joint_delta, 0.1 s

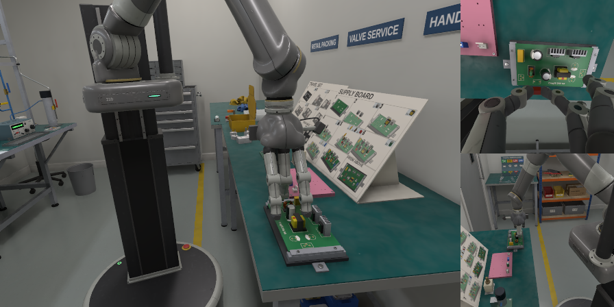R joints -41 46 -6 101 -4 37 37, 516 328 888, 4 -1 -100, 97 -23 4, 12, tips 0 -19 175, 30 95 176, 0 16 178, -30 95 176. Torso joints 845. Base. Camera 1007 62 1159, -91 28 -31, 31 95 -4

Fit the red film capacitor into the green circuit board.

R501506499500501492502488t500514494i500500500m500478490r500500500 B500500500
